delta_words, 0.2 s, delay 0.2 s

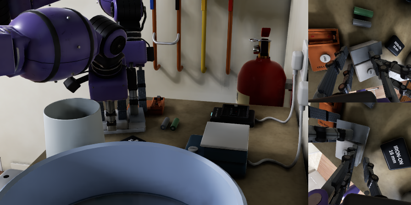R -111 412 892, -4 91 41, 10 42 -90, 22. L -63 413 973, 4 95 -31, 11 -31 -94, 50. Camera 458, -1 38 92, 100 2 0

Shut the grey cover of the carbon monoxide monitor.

R up 2 tipnear 1 close 1 L down 1 away 2 tipaway 1 close 1
